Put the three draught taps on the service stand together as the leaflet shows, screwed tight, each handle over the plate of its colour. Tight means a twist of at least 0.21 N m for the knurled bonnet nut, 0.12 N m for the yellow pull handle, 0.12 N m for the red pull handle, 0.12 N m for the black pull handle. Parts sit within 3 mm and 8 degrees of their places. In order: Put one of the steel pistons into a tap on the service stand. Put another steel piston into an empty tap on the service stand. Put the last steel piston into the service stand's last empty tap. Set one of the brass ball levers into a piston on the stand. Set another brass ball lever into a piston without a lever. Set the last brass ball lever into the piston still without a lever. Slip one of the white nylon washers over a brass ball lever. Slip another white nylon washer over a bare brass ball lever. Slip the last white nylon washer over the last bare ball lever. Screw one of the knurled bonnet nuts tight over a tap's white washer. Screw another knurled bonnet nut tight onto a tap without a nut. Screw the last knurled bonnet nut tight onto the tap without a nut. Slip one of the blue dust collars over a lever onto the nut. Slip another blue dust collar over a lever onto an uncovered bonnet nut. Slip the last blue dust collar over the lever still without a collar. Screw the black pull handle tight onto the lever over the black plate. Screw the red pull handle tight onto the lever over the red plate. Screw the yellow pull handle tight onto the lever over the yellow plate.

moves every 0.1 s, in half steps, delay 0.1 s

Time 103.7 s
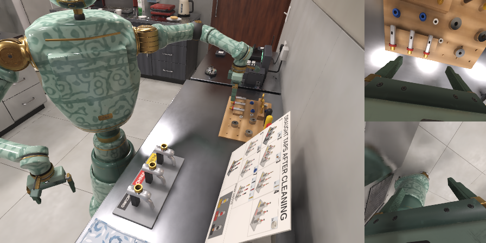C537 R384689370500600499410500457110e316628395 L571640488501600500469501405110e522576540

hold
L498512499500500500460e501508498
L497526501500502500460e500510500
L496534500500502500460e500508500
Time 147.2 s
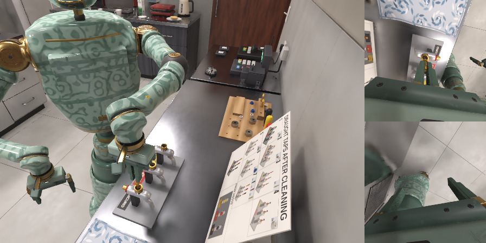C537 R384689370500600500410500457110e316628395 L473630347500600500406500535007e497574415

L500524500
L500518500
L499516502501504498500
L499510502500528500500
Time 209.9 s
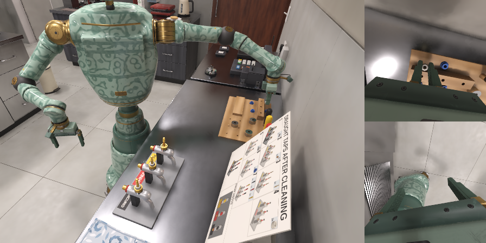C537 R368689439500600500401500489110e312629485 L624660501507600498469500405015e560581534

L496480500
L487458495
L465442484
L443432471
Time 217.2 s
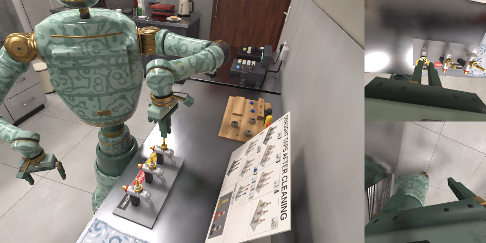C537 R367689388500600500403500476110e305628426 L491624390506600497454500411015e537571444

L497510505
L493522508500502500500
L493524508
L495522504498500499500
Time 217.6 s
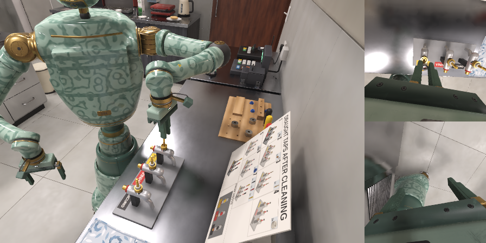C537 R367689388500600500403500476110e305628426 L490626390507600496453500412015e537573444

L499522502
L500524500
L500532500
L499540502
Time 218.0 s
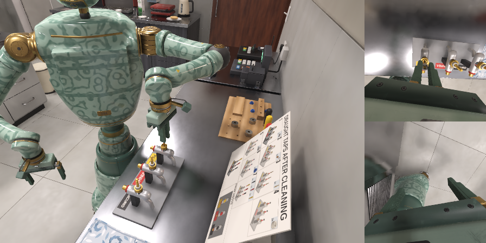C537 R367689388500600500403500476110e305628426 L490632391507600496453500412015e536576444

L501534503
L500522500
L500510500
hold
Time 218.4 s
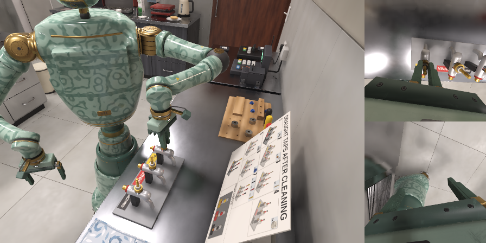C537 R367689388500600500403500476110e305628426 L490638391507600496453500412015e536579444

hold
L499500502500500500515
hold
hold
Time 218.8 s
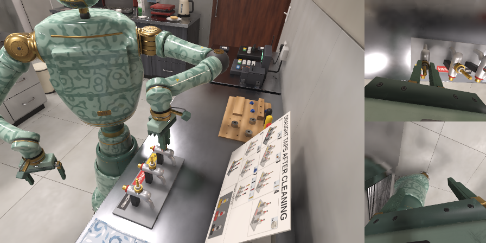C537 R367689388500600500403500476110e305628426 L490638391507600496453500412030e536580444

hold
L502496501
L502480501
L503460502
L512436507
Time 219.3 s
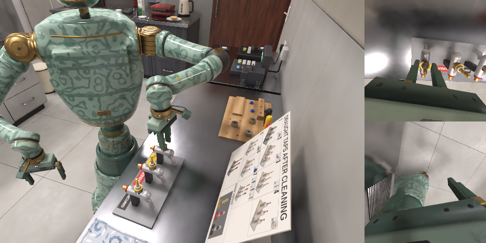C537 R367689388500600500403500476110e305628426 L490636391507600496453500412030e537579444

L527422514502498501500
L554434527
L578462537502496501516
L592492545502496501500
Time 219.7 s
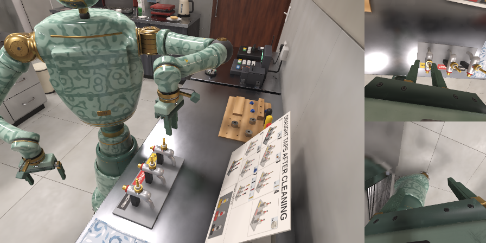C537 R367689388500600500403500476110e305628426 L498622395506600496454500411030e540571450

L595512547501496503500
L593522546501494503500
L593524546502494501500
L592524545502494501500
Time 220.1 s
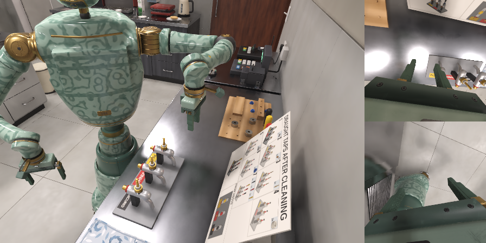C537 R367689388500600500403500476110e305628426 L520625406504600497458499409046e547574473

L593524546
L592524545502496501500
L593522546502494501500
L592522545502494501500
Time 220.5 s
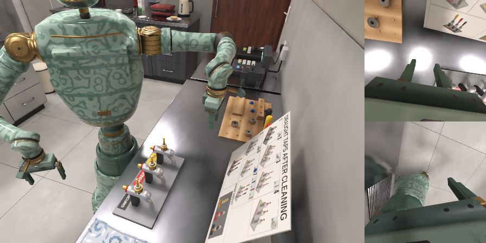C537 R367689388500600500403500476110e305628426 L538630415503600498461499408046e548575485

L593524546500496500500
L593524546499496502500
L593522546501494503500
L592524545502494501500
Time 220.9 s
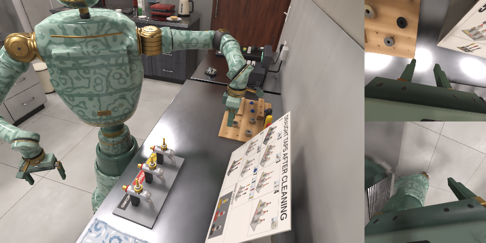C537 R367689388500600500403500476110e305628426 L560636426501600499464499407046e547574497

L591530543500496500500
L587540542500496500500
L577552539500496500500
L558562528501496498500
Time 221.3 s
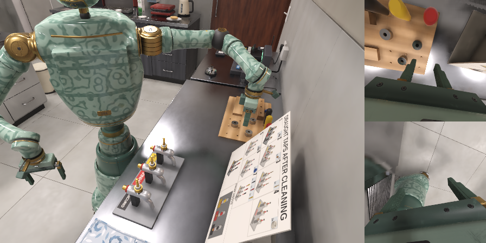C537 R367689388500600499403500476110e305628426 L576643434500600499467499406046e547575499

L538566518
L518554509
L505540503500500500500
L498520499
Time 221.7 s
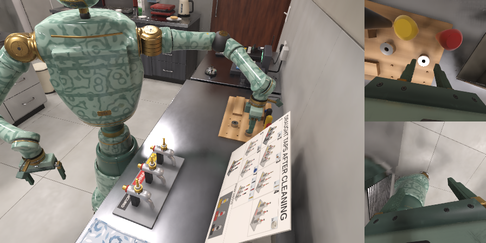C537 R367689388500600500403500476110e305628426 L584655438500600500468500405046e547577496

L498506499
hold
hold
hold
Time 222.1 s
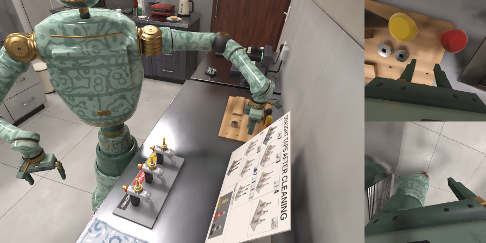C537 R367689388500600500403500476110e305628426 L583657438500600500468500405046e547577495

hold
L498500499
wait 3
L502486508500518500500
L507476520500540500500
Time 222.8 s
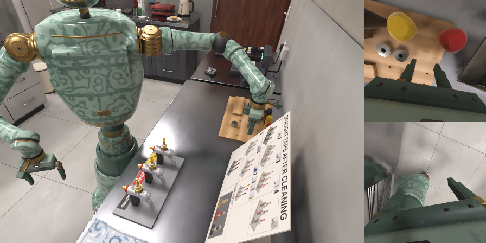C537 R367689388500600500403500476110e305628426 L583657438500600500467500406046e547577496

L513478536500568500500
L521490547501590498500
L524502554501602498500
L521508550500602500500
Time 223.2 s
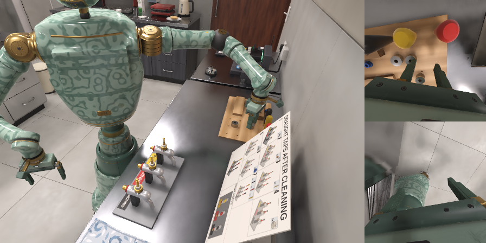C537 R367689388500600500403500476110e305628426 L587653446501600500423501436046e546575502

L515516537500576500500
L508520521501544498500
L504514509501518498500
hold
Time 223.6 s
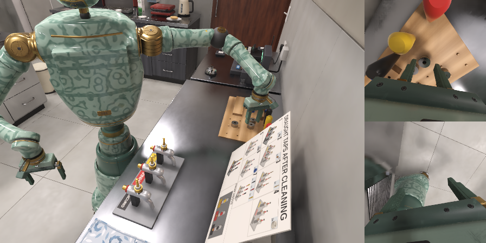C537 R367689388500600500403500476110e305628426 L589657453501600500402501479046e546574503

L500500500500500500500
hold
L500500500
L499512502502500501500
L499524502
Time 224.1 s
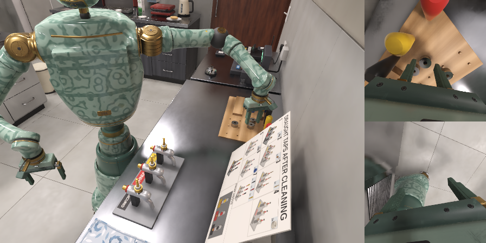C537 R367689388500600500403500476110e305628426 L590657453501600500402501480046e546575503

L500528500501500503500
L500522500
L499512502500500500500
hold
